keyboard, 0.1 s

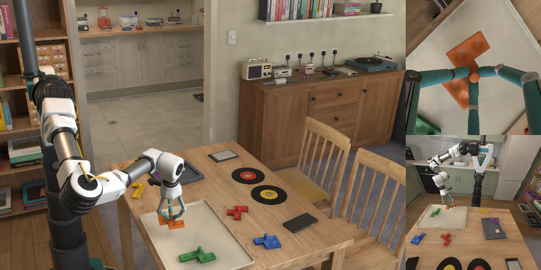R -126 952 1344, -5 95 31, 76 -17 63, 11, tips 0 -12 199, 9 6 199, -10 6 199. Base. Camera 1802, 0 41 91, 100 0 0

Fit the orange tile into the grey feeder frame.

> a2 w28 e4 x11
